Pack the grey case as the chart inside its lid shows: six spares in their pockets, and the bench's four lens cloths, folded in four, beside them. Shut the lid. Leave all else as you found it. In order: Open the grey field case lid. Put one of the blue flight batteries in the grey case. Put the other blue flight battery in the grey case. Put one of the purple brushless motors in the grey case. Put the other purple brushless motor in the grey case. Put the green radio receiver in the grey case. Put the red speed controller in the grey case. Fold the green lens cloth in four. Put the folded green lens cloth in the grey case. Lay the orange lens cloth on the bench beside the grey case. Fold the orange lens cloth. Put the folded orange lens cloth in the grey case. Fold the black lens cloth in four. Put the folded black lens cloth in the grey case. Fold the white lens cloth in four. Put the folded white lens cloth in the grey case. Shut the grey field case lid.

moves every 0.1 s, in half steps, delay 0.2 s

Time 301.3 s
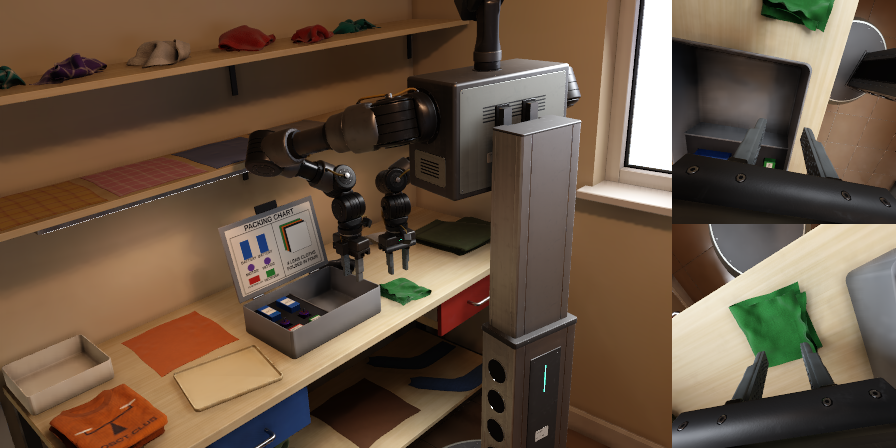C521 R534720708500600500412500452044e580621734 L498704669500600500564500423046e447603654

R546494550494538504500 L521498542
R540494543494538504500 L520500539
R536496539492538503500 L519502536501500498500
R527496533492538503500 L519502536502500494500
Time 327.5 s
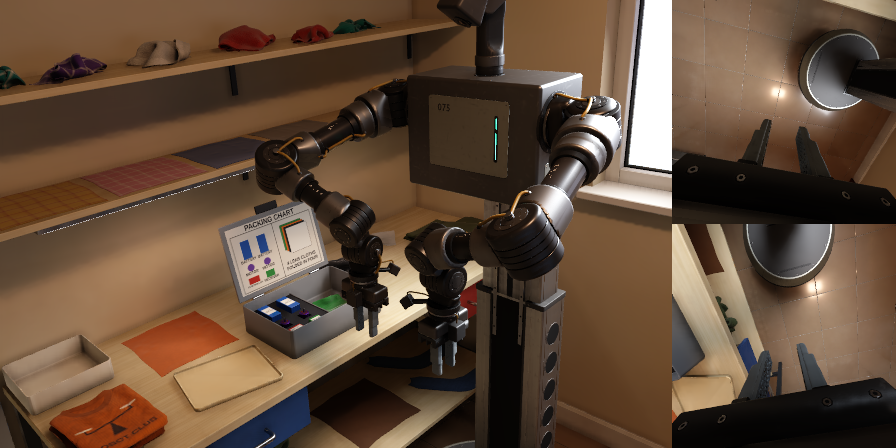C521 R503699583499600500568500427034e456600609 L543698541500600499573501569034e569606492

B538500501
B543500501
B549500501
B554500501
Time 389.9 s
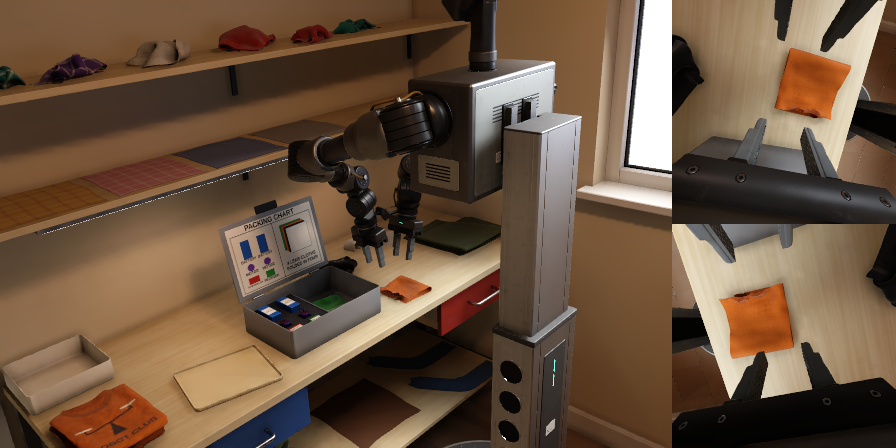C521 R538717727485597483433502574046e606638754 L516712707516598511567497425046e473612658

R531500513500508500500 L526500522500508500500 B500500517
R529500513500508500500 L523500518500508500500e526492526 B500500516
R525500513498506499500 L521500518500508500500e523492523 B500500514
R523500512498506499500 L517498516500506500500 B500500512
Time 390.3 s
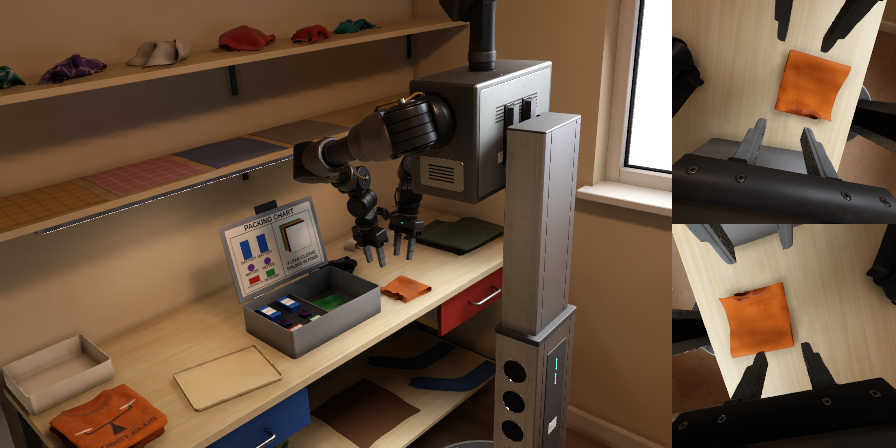C521 R539717727485597484434502575046e607638756 L517712708516598511566497425046e476612656

R520498509500506500500 L516498513500506500500 B500500510
R518500508 L514500513 B500500507
R515500506500504500500 L513500510500504500500 B500500504
R513500505500504500500 L512500507500504500500
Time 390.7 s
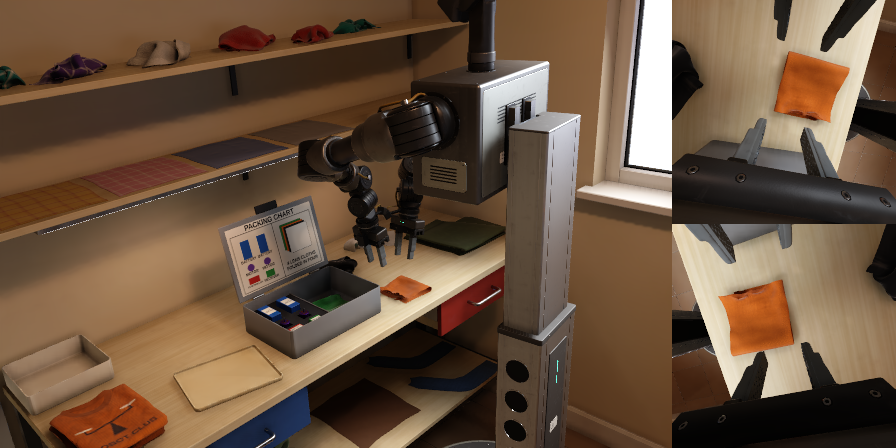C521 R540717728485597483435503576046e607638759 L518712708516598511565497424046e479611656

R509500504 L508500506
R506500502500502500500 L505500504
hold
R503500499 L502500501500502500500
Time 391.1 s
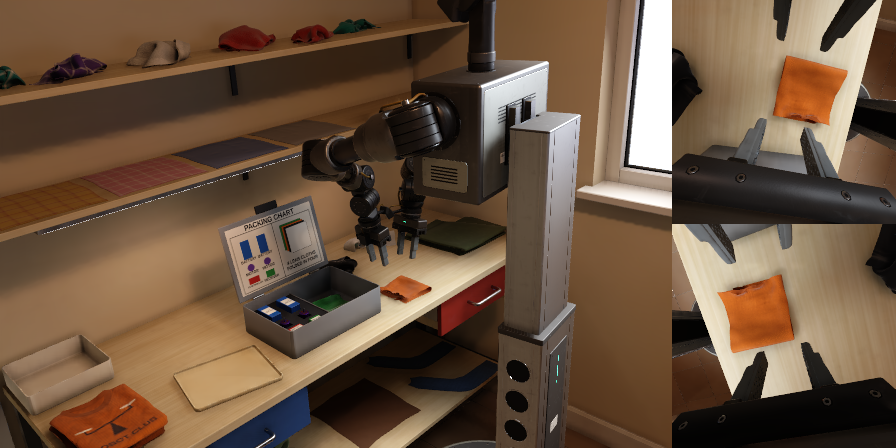C521 R542717728484597484436503577046e609638759 L519712710516598510564497423046e482611657

hold
hold
hold
R491516492 L505528504
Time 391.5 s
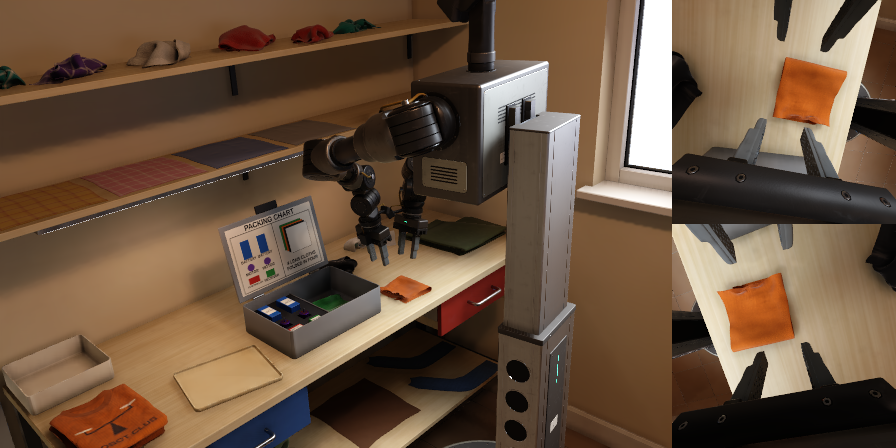C521 R542717729484597484436503577046e610638760 L520712710517598510563497423046e482611658

R480532485 L509558508
R478546484 L512572507
R483552488 L508570506
R489562491 L507568505
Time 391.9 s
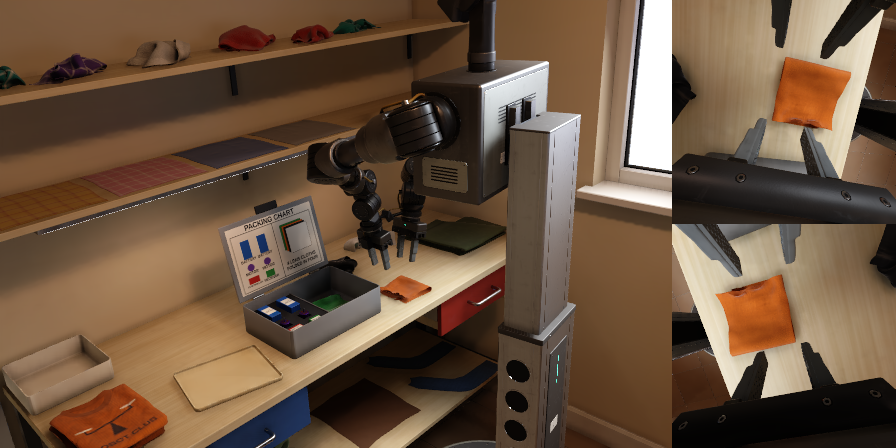C521 R541720727484597483436503577046e608640758 L521718711517598510563497423046e486615659

R492564492 L505566504
R497552497 L502552501
R498534499 L502534501
R500520500 L498520499
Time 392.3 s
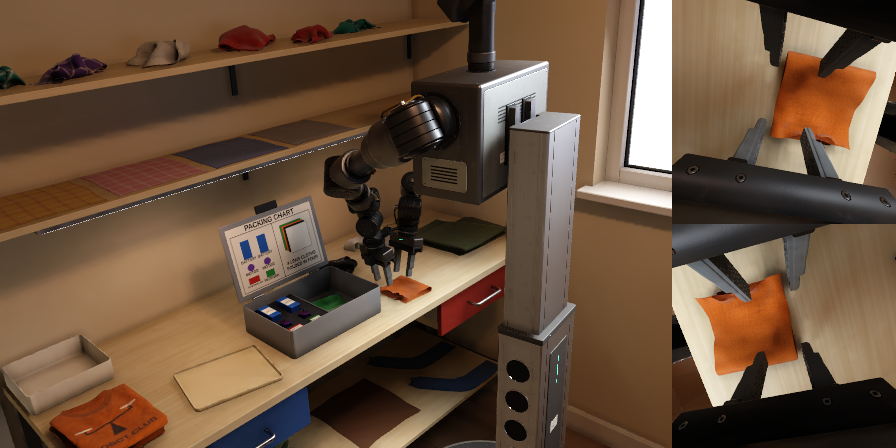C521 R538733725485597483436503577046e605645752 L522732712517598510563497423046e496625659

R500512500 L500514500
R500506500
R503504499500500500494 L501502498500498500493
R503502497 L503504497e499510493
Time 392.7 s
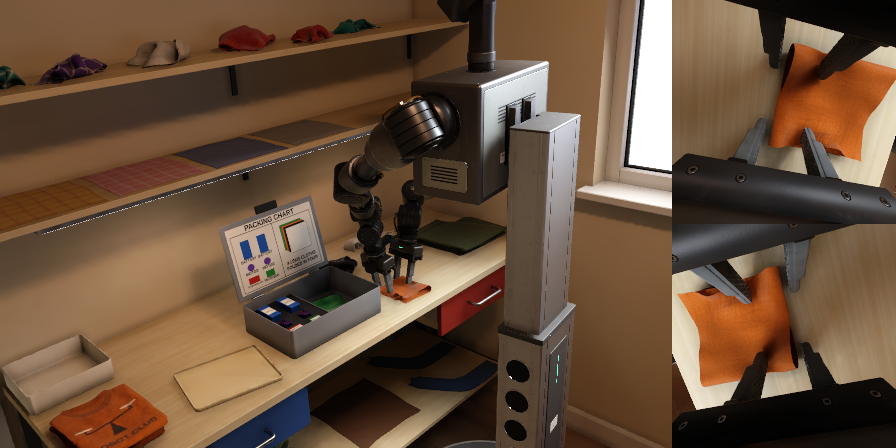C521 R538738725484597484436503577046e604647750 L522738712517598510563497423046e501629659

R503502497500500500487 L504502495500500500487e496510490
R504502495 L504502495
R505502493500500500491 L503504493500500500490
R507502494 L505502493
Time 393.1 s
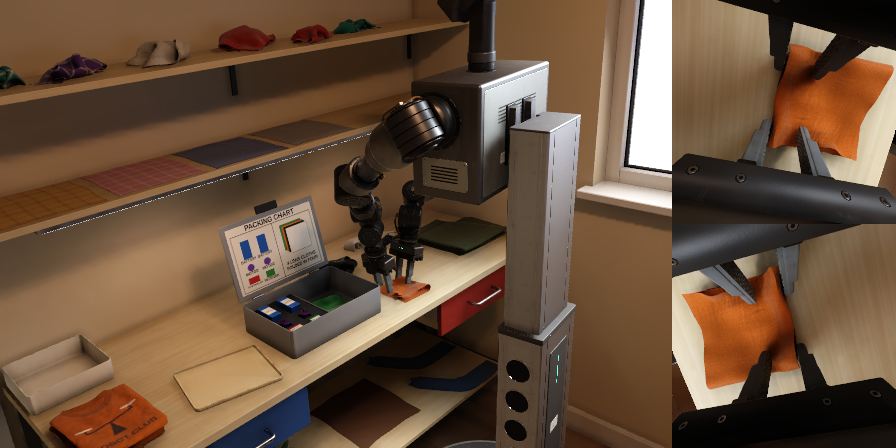C521 R538738724484597483436503577033e605647750 L523738712517598510564497423033e501630658

R507502494500500500494 L503502493501500503495
R507502494 L506504492
R507502494500500500492 L503504493500500500493
R507502494 L504502491
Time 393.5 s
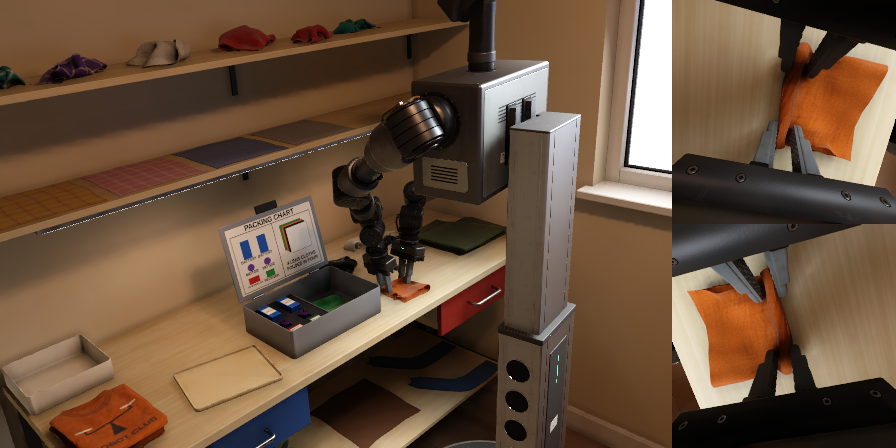C521 R539738723484597483436503577019e606647750 L524738711516598510563497423018e500630657

R507502494501500498494 L504504491500500500494
R507502494501500498494 L503504493500500500494
R506502496500500500495 L503504493
R505502498500500500495
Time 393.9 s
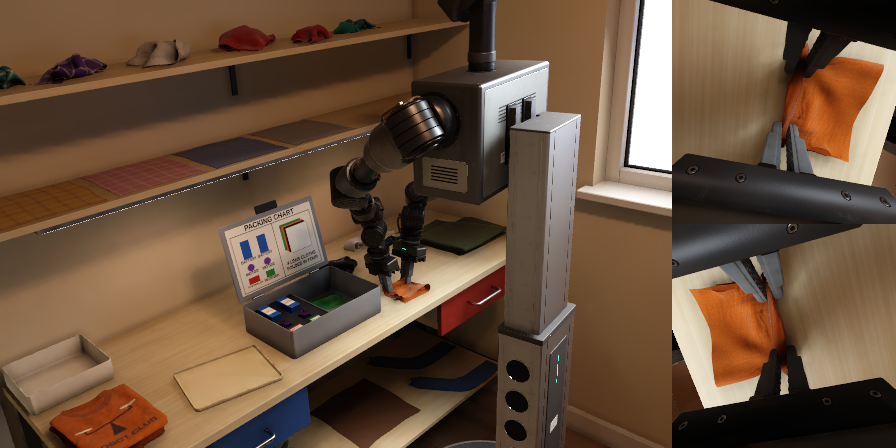C521 R540738722484597483436503577010e607647750 L525738709516598511563498423008e499631656

R504502500500500500495
hold
hold
R506472496504500502500 L503472493501500503500
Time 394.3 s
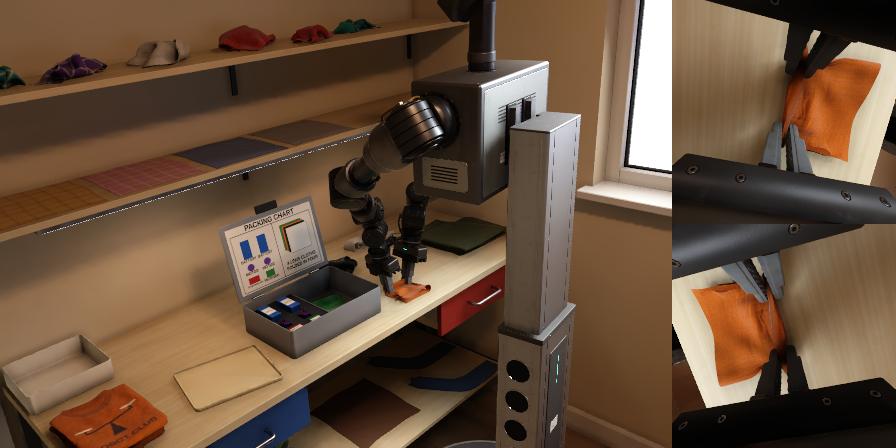C521 R541738721484597483436503577009e607647750 L526738709516598511563498423008e498631656

R510440491506500502500 L508440486503500503500
R511422485 L510420482
R514422478 L512422477
R515424476 L511424474e456458496
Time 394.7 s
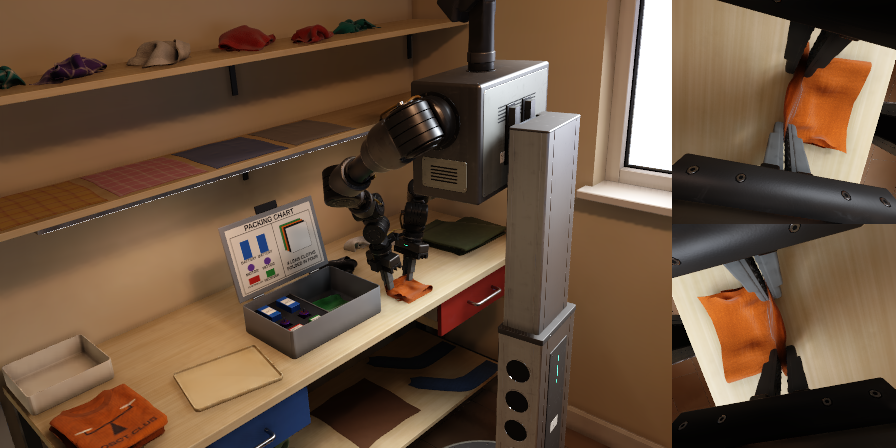C521 R542732720483597485436500577009e610646751 L526732708515598512564500423005e492628655

R513424475e481466529 L509424473
R506426476e462452538 L505426474500498500500
R498426475e446442540 L497426472
R490426472499498497500e433438535 L489426469498498499500
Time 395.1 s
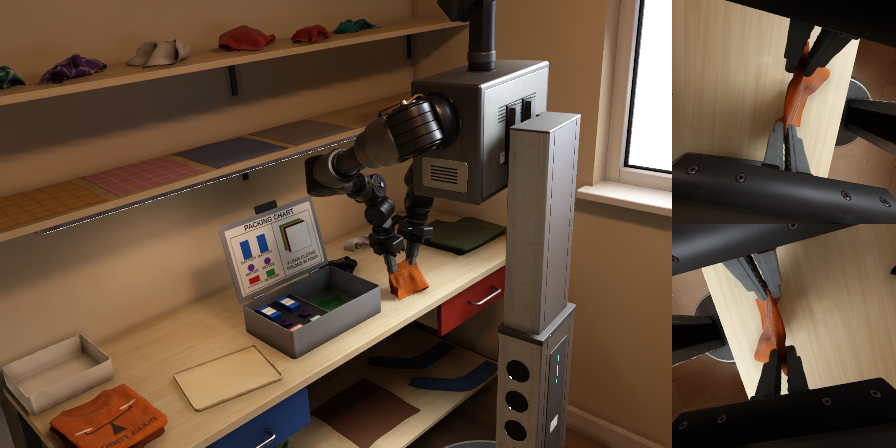C521 R544716715482597486436499577009e609641756 L529716703515598513563500423005e482620653

R486432472499496497500e430438527 L485432470
R490456483e452458516 L489458480
Re480482507 L495486491
hold
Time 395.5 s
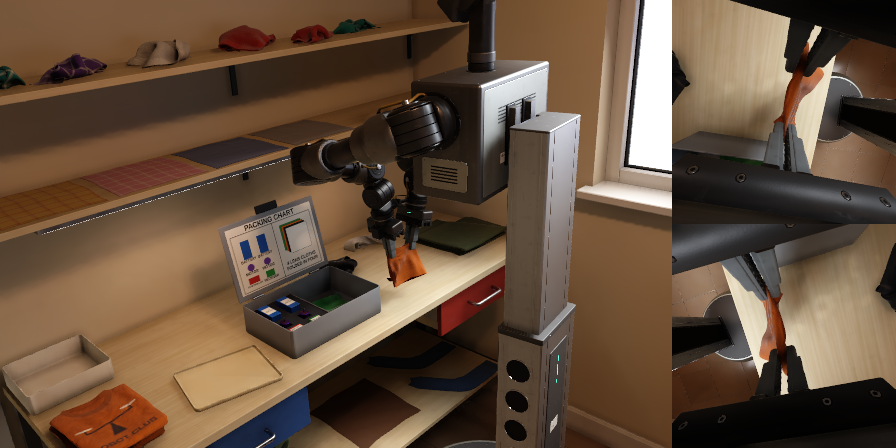C521 R543700710482597485435500576009e597629763 L528700697515598513565500424005e474611651

R504502502500500500500 L499500502499498502500
R502502501
hold
hold
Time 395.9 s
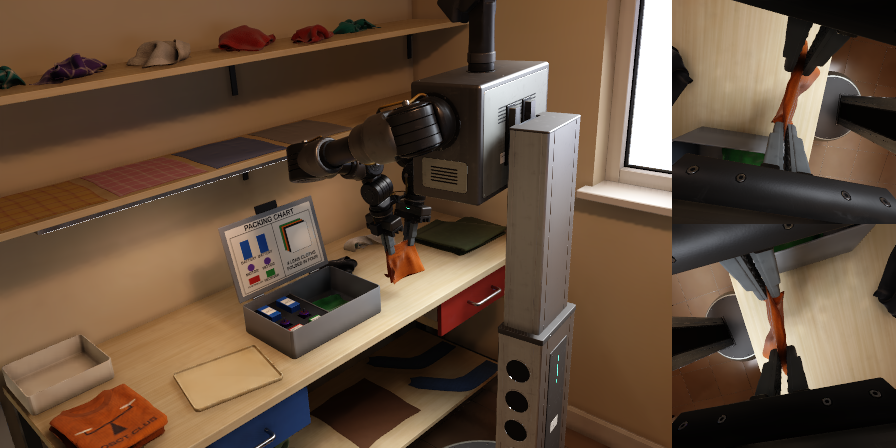C521 R542698709483597485435500576009e594627764 L527698696515598513565500424005e473610650

hold
hold
hold
hold
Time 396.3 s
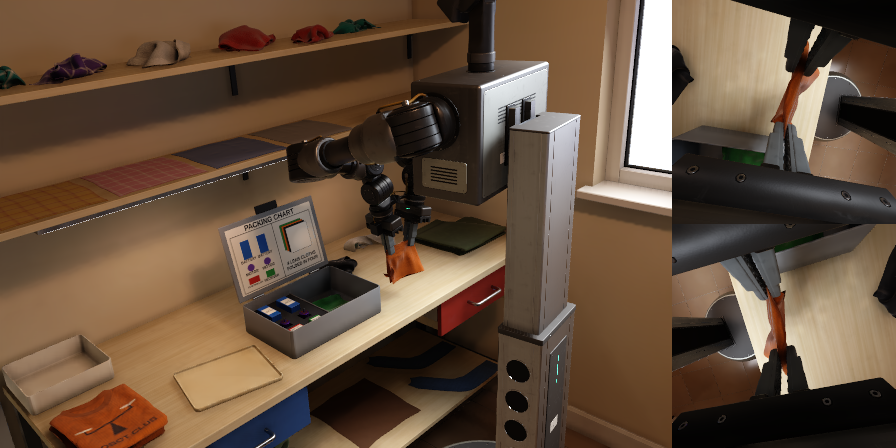C521 R542698709483597485435500576009e594627764 L527698696515598513565500424005e473610650

hold
hold
hold
hold
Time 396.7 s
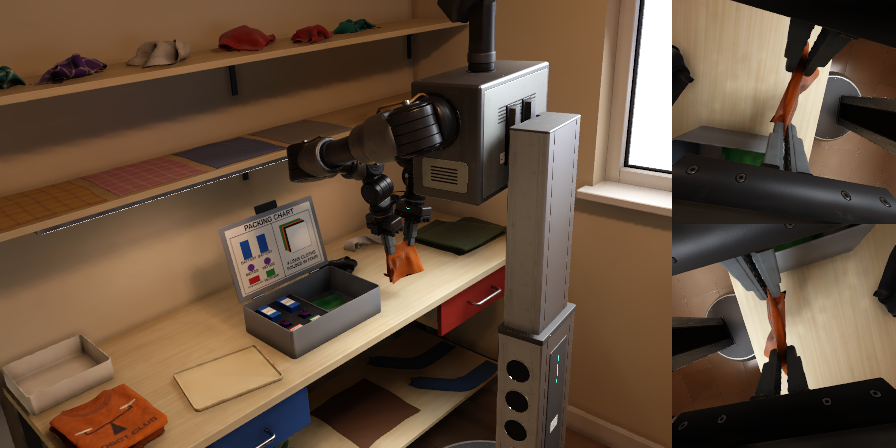C521 R542698709483597485435500576009e594627764 L527698696515598513565500424005e473610650

R497494497492500492500e487482505 L494496498490502493500
R492488492483500484500e472466510 L490488493482502486500
R486484492478500480500e468456515 L484484491477500482500
R486484492476500481500e469456513 L484484491477500482500
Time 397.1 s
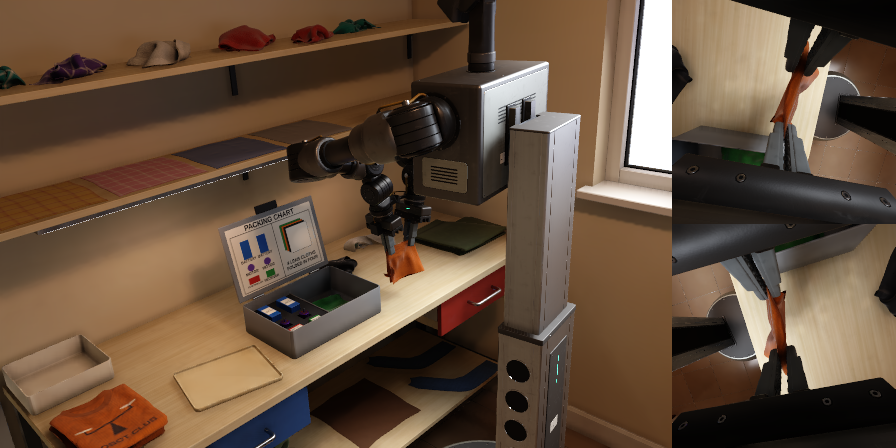C521 R542698709484597483435503576009e593626764 L527698696516598510565497424005e473610651

R488482493477498482500e470460509 L486482492477500482500
R490482493477498482500e467462506 L489482491477500482500
R488482493477500482500e470472500 L489482491476500481500
R488482493477500482500e470476498 L488482493477500482500
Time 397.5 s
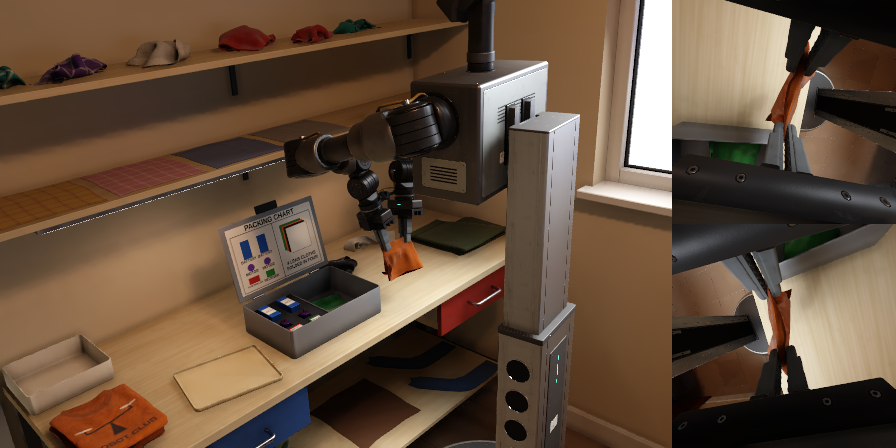C521 R539694707498595468437523574009e587617767 L524694694529596495563477426005e472607651

R493488497486500487500 L491488496486500487500e506486511
R496496500 Le502490505
hold
hold
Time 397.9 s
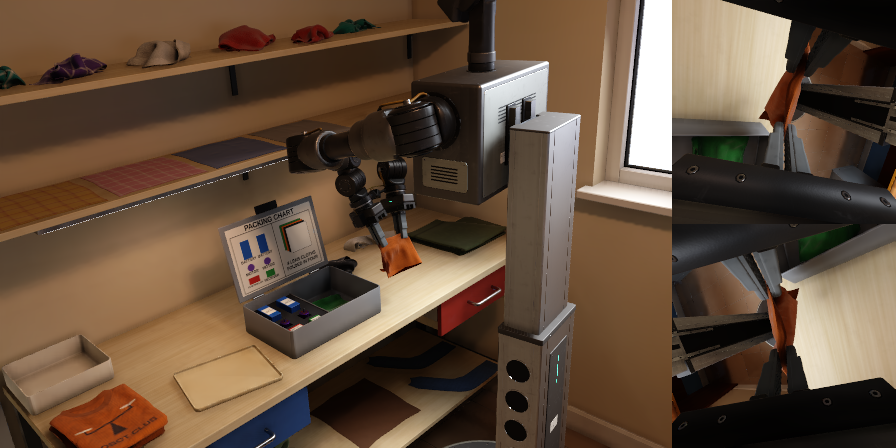C521 R537691706508589456440540570009e581612767 L522691693540590483560460430004e473604653

hold
hold
hold
hold
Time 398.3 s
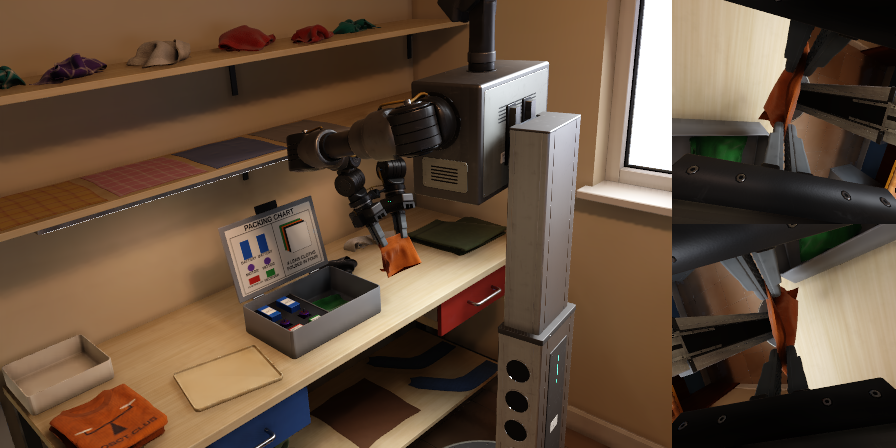C521 R537691705509589456441540570009e581612766 L522691693541590482559459431004e473604653

R500500500
hold
hold
hold
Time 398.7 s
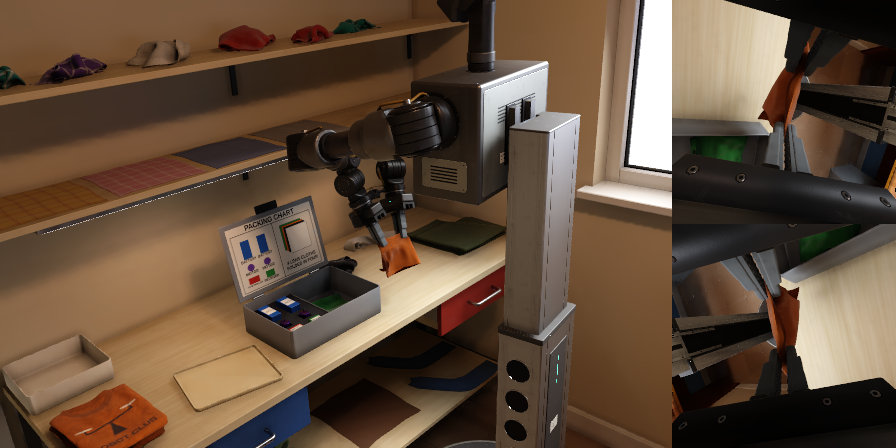C521 R537691705509589455441541570009e581612766 L522691693541590482559459431004e473604653

hold
hold
hold
hold
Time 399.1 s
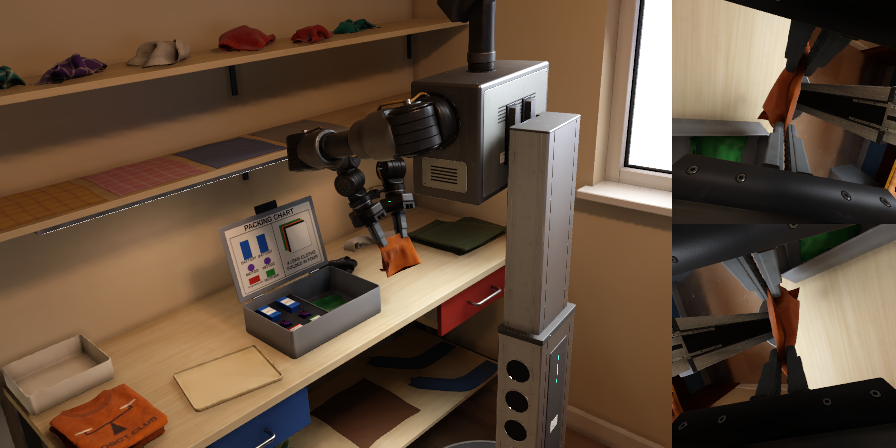C521 R537691705509589455441541570009e581612766 L522691693541590482559459431004e473604653

R522516500506500507500 L522516500508500508500
R543532501514502513500 L541532500516502513500
R552540500519502517500 L552540500520502515500
R549542501519502517500 L547544503519502517500
R543550501520502515500 L540550502519502517500
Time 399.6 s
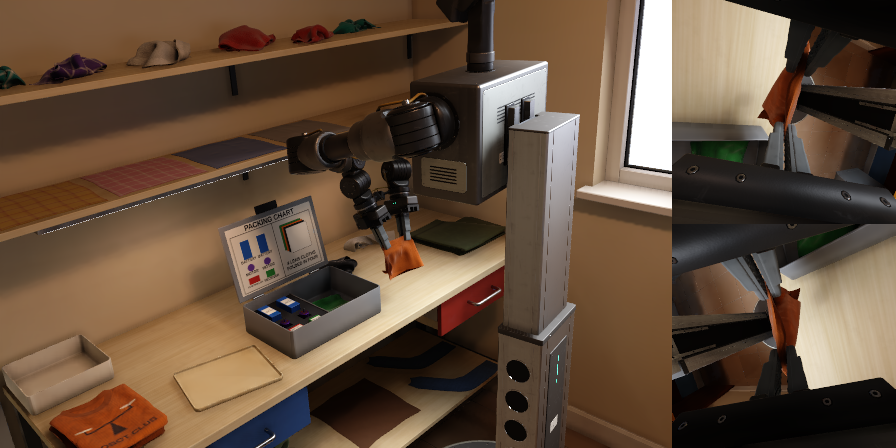C521 R541694705505591460439535572009e585614768 L526694693536592487561466428004e474606653

R534554502518500514500 L532554501518502514500
R527558503518500514500 L526558500518500514500
R520562504518500514500 L521560502518500514500
R506560511514500513500 L506560511514500513500
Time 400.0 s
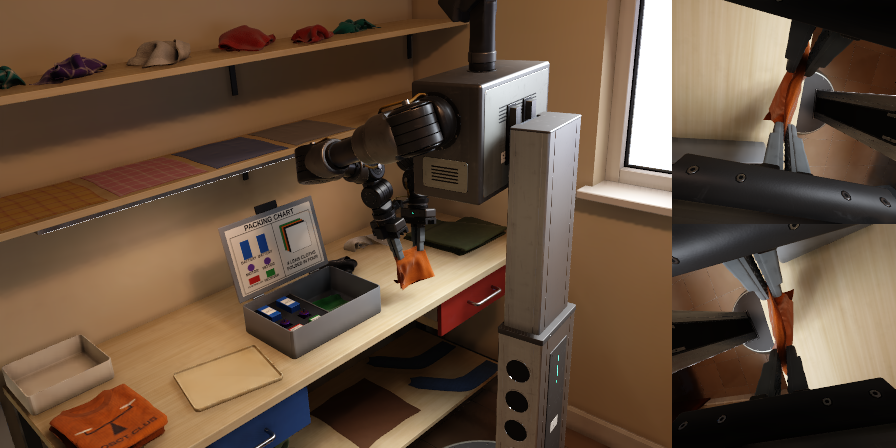C521 R550703706494596472437518576009e594620768 L535704693526597499563482424004e478613653

R491556522513500510500 L490558519513500510500e520526500
R478554532510500507500 L476554531509500508500
R471550538508500506500 L469550537508500506500
R468548541 L466548538
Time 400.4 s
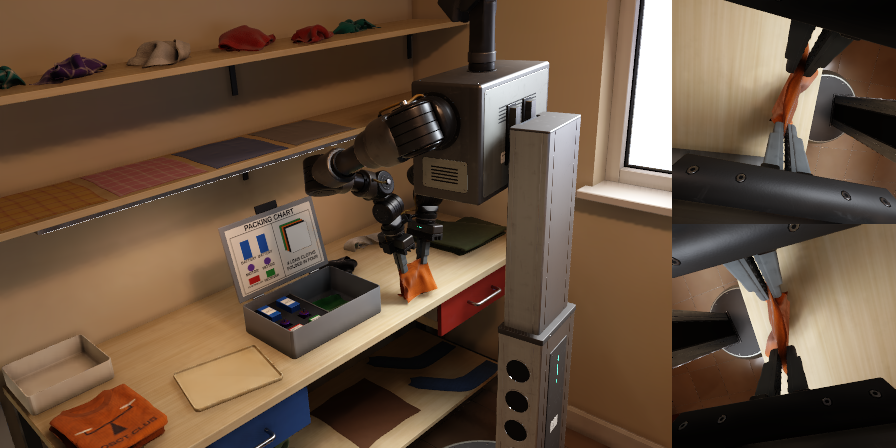C521 R551715708485597482436505577009e600628765 L536715695517598509564496423004e482621653

R468546541e490508493 L469544537
R470544539e485506494 L469544537
R470544539e485508489 L468544539
R470546539e484512487 L468544539
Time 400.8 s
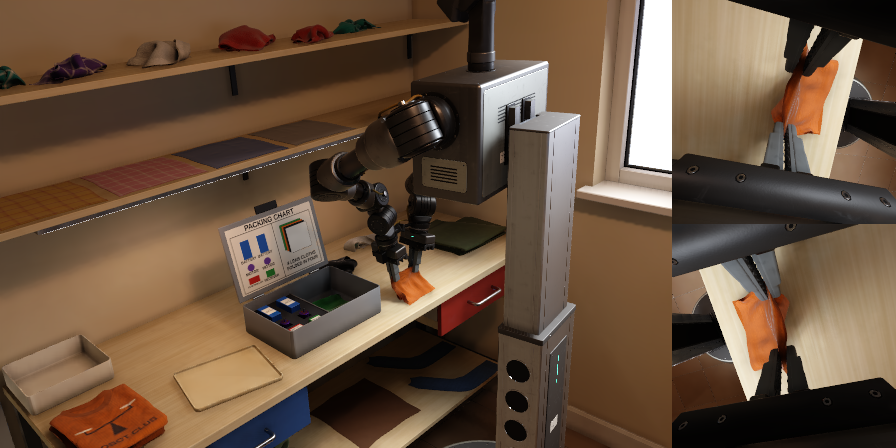C521 R545725715483597485436501577009e600631763 L530725703515598512564500423004e486624654

R474544537e482512486 L472542536
R484528523 L482528521
L492510509
hold
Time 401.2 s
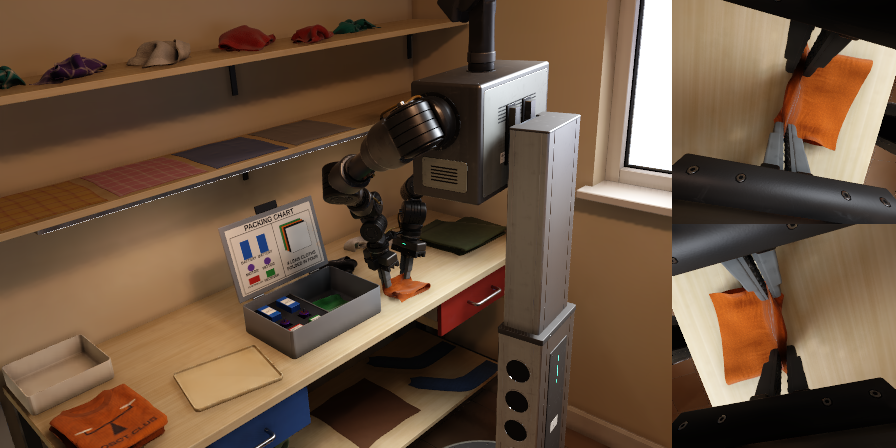C521 R539734723483597485436501577009e596633760 L524734710515598512564499423004e495628657

hold
hold
hold
R508476491 L509476489
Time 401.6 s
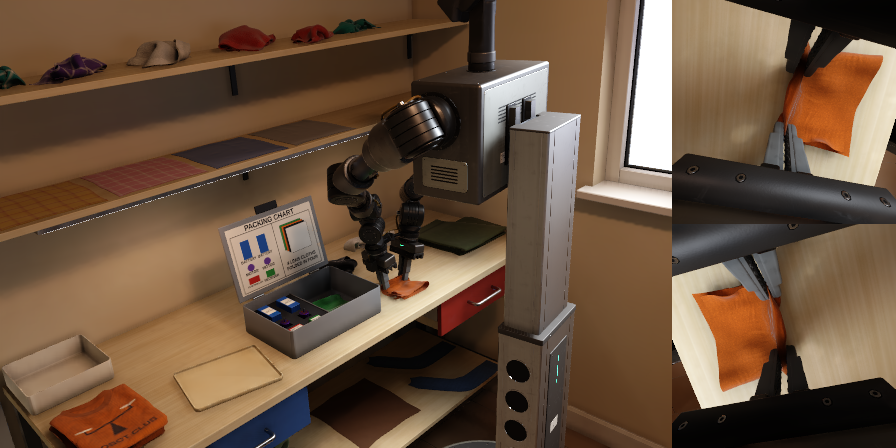C521 R538735724483597486436500577009e595633760 L523735711515598512564500423004e497628657

R518452479 L516450477
R521436472 L518436473
R521436472 L519436471
R517436475 L516436472e460464496
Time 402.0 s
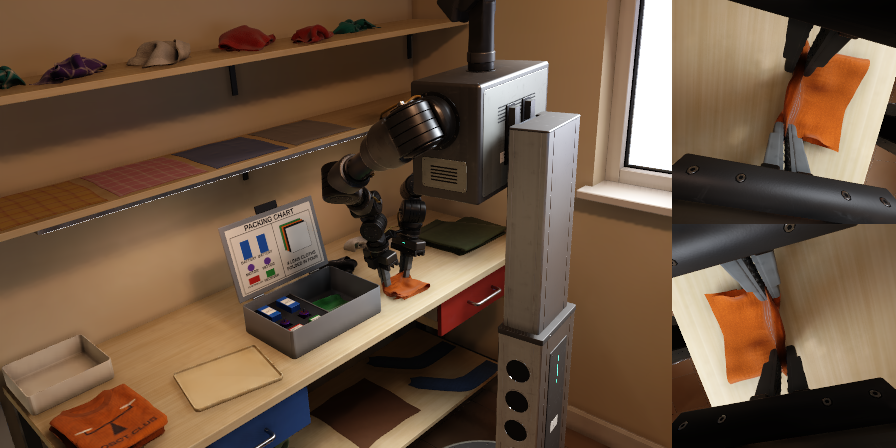C521 R540731722483597486436500577009e597631762 L524731710515598512564500423004e492626656

R515438476 L515436476
R512436477 L510436476
R508436477e481468514 L506434476
R498436473500498500500 L498434473498498499500
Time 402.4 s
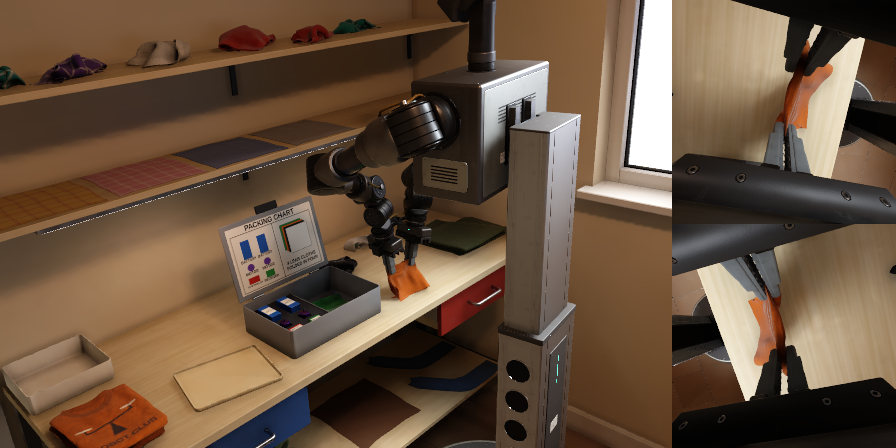C521 R543717717482597486436500577009e599627765 L528717704515598513564501423004e483619654

R493434471 L492436468
R484438471501496498500 L483438469500498500500
R477442473 L478442471
R469446471 L468446469497498501500
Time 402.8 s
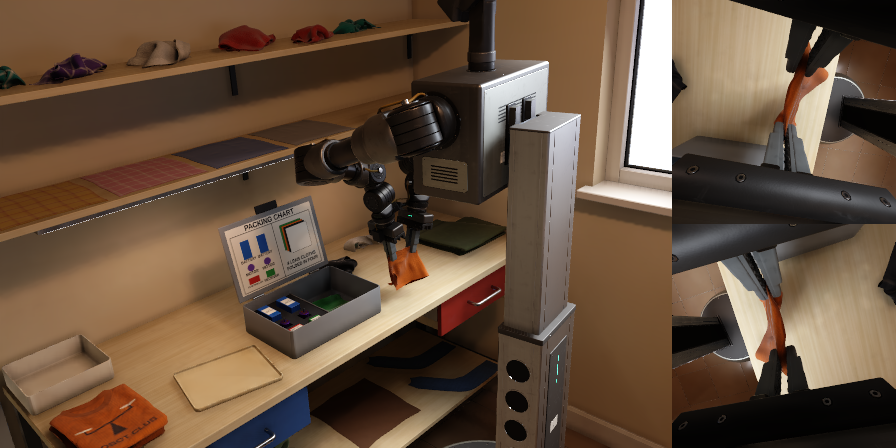C521 R543704711482597486436499577009e594620767 L528704698515598513565500424004e476612652

R459450468500498500500e429456489 L460452466497498501500e456458477
R455462463e420452483 L455464463500498500500
R451476462500498500500e426466475 L452476460500498500500
R447488460500496500500 L448488458498498499500
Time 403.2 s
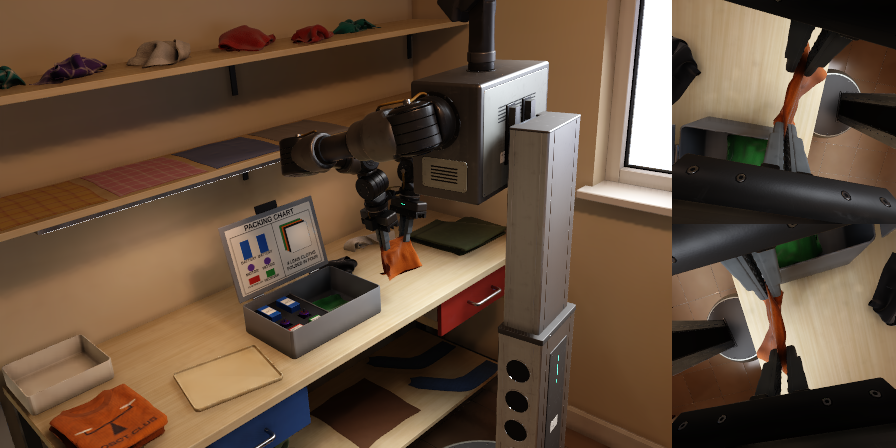C521 R537692705483597485434500575009e581614766 L522692692514598513566500425004e467604647

R447494462 L446496459498498499500
R444498463 L444498459500498500500
R440500462500498500500 L441498460
R441500460 L440500457500498500500
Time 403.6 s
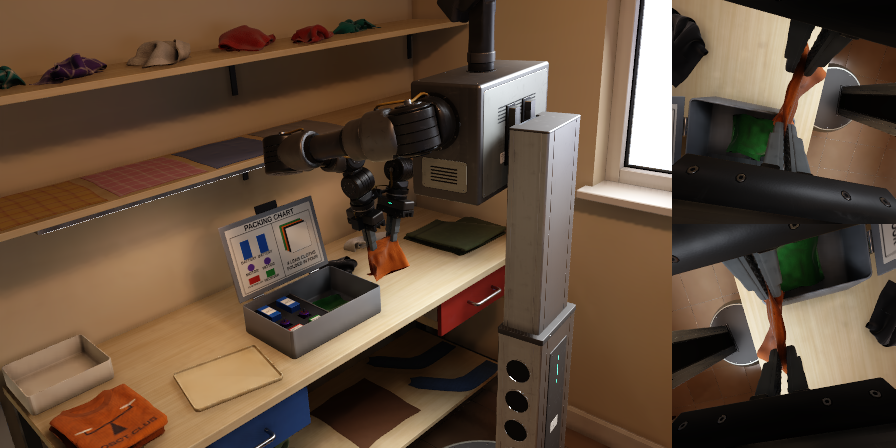C521 R527689697483597485433500574009e567609759 L512689684514598513567500426004e458601637

R439498459500498500500 L440500457
R440500457 L441500455499498502500
R445502457 L443502454499498502500e473486441
R449508452 L448508449
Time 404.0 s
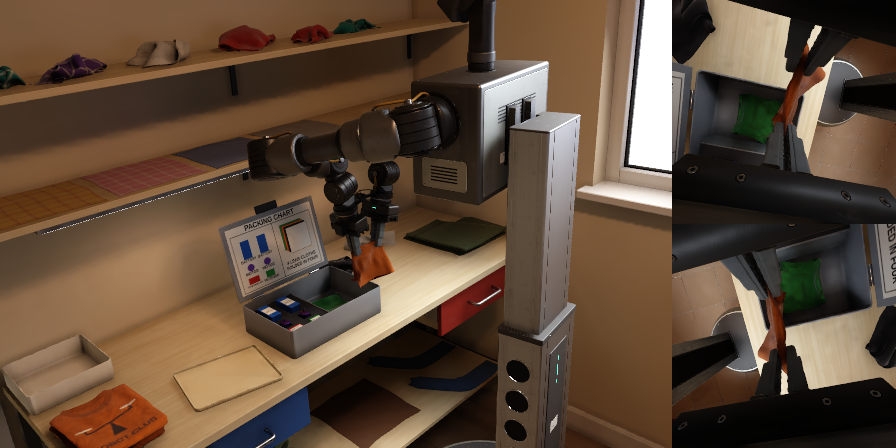C521 R514688688484597485432500573009e556609750 L500688675514598514568500426004e451599624

R453516452 L452516449
R469528465 L470528463
R487542484e494520478 L486542483
R499562497 L497560497
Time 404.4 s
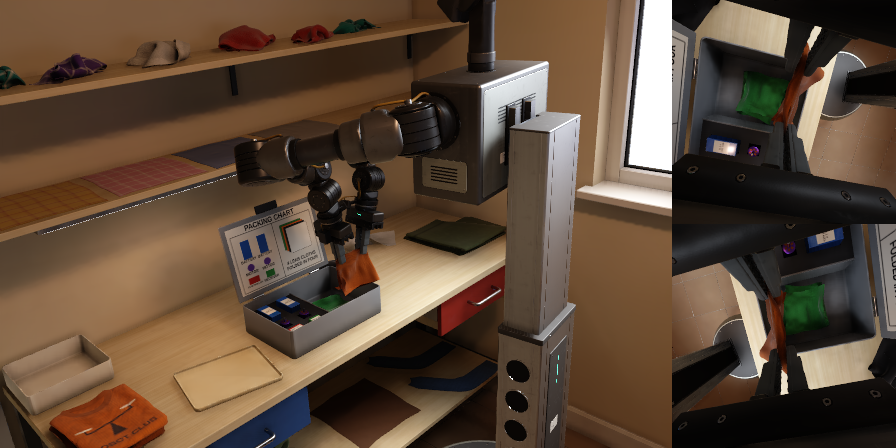C521 R503690678484597485432500573009e547610739 L489690665514598514568500427004e446598610

R502576505 L500574504
R501580507e522558485 L500578504
R497572507501500503500 L495570507
R483564519503500503500 L481562518503500503500e516532513
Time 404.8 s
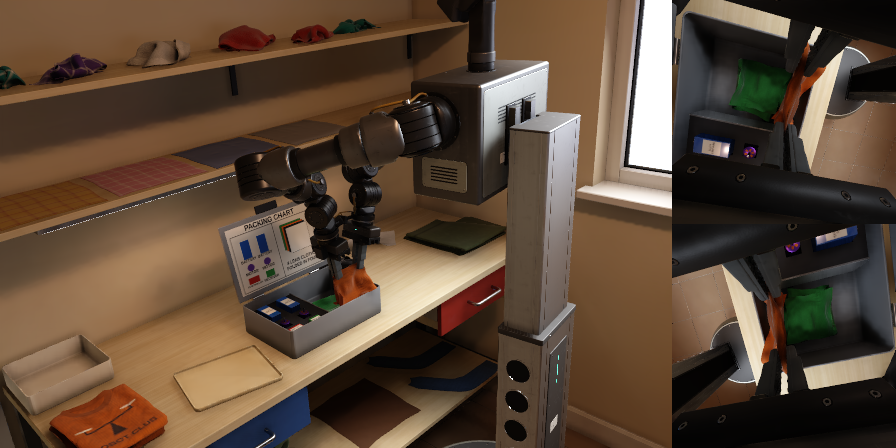C521 R501702676484597485432500573009e547617734 L487702663514598513568500427004e447606608

R470556535507500505500 L471554533507500505500e516524520
R463550545508500508500 L463548541508500508500
R463548545508500508500 L461546544508500508500
R464548543508500508500 L461546544508500508500
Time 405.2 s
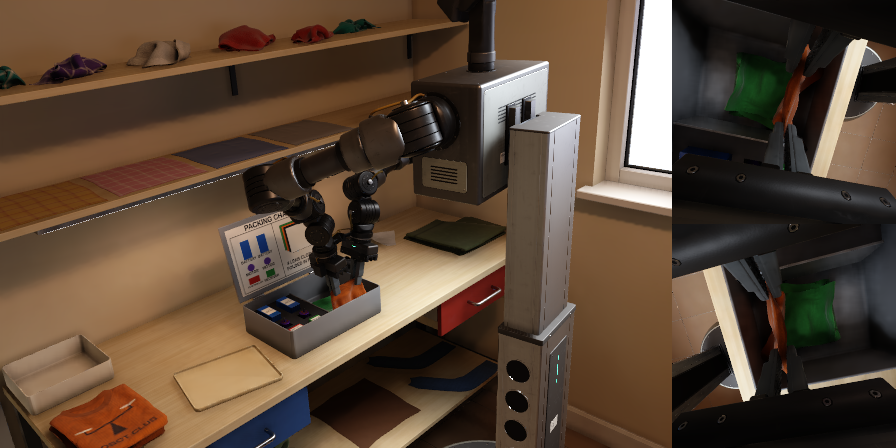C521 R498715680482597487432498573009e549624731 L483715666512598515568503427004e450613610

R467548542508500508500 L465546542508500508500
R468552541508500508500 L466548538508500508500
R471550538508500506500 L470548535508500508500
R481534524505500504500 L479532524
